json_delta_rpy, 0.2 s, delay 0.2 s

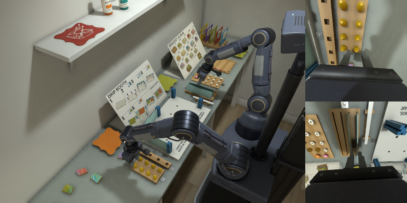R 458 -310 100, 26 2 -97, -8 100 0, 13. L 498 384 52, 0 0 -100, 0 100 0, 34. Base. Camera 12 834 1097, 43 -58 -69, -83 -55 -6

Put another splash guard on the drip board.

{"right": {"position": {"x": -1.2, "y": -2.8, "z": -6.4}}}
